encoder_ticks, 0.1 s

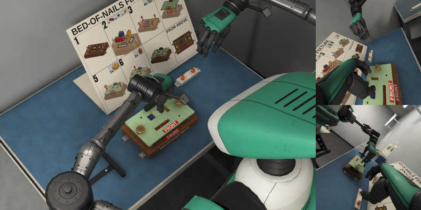R joints 99 78 -90 86 148 -80 -82, 465 -320 142, 3 37 -93, 8 92 37, 38, tips 15 20 124, 24 73 126, 6 74 125, -10 40 66, -21 39 60. L joints 102 28 -91 107 84 -52 16, 447 -92 110, 2 -5 -100, -41 91 -5, 38, tips 15 -20 124, 24 -73 125, 6 -73 125, -10 -40 66, -21 -39 60. Torso joints 237. Camera -102 498 1156, 42 -43 -80, -73 -68 -1
3177,2941,1020,3023,3736,1135,1111,38,15,20,124,24,73,126,6,74,125,-10,40,66,-21,39,60,3209,2370,1018,3262,3003,1461,2229,38,15,-20,124,24,-73,125,6,-73,125,-10,-40,66,-21,-39,60,237

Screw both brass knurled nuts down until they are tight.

3177,2940,1019,3021,3736,1135,1110,38,15,20,124,24,73,126,6,74,125,-10,40,66,-21,39,59,3231,2316,998,3269,2890,1437,2443,38,16,-20,124,24,-73,125,6,-73,125,-10,-40,66,-21,-40,59,237
